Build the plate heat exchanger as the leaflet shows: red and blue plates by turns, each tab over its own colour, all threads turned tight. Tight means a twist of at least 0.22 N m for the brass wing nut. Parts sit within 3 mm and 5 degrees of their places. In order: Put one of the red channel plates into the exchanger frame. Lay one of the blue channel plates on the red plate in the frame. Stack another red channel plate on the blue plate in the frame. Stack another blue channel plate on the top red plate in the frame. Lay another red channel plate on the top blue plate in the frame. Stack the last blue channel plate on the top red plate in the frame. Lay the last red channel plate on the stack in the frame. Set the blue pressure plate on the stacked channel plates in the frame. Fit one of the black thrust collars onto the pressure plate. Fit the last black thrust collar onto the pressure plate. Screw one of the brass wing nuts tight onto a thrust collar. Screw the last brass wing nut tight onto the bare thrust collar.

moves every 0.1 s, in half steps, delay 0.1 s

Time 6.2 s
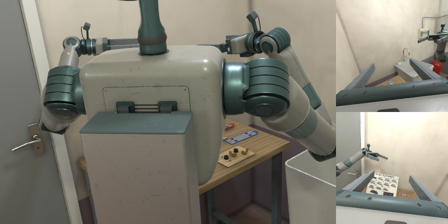C522 R532576593437512577577498564128e608642518 L461583647598507519519499402128e388624563

B537446584
B537446584
B536447584
B535447583
B535448581
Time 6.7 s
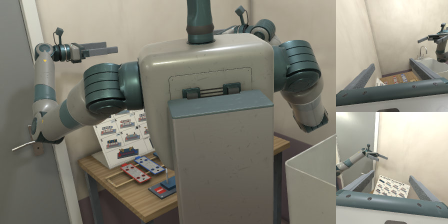C522 R518576615418512556556498583128e612642569 L434583646588508546546499411128e389624543

B534449578
B533451576
B531453573
B530455570
B528458566
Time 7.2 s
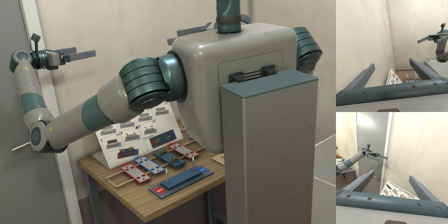C522 R496576633404512526526498597128e601642615 L407583635569508572572499431128e396624525

B526460562
B524463557
B522466553
B519469548
B517472543
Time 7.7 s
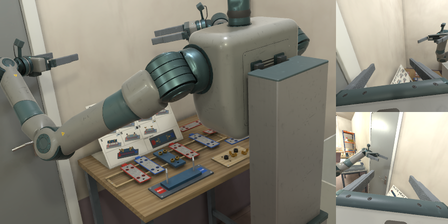C522 R477576641401512503503498600128e584642648 L389583623550508586586499450128e405625513

B515475537
B513479531
B510483525
B507488519
B505492513
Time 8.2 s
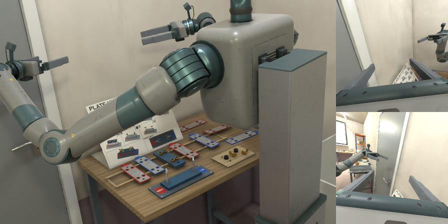C522 R465576644401512490490498599128e570642664 L381583614538508592592499462128e411625507

B503496507
hold
hold
hold
hold
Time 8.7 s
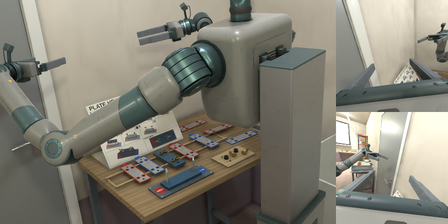C522 R463576643402512487487498599128e567642667 L379583611536507593593499464128e412625506

hold
R517540506493506487460
R532582511488512476460
R545616515484518466460
R552626517481520463470
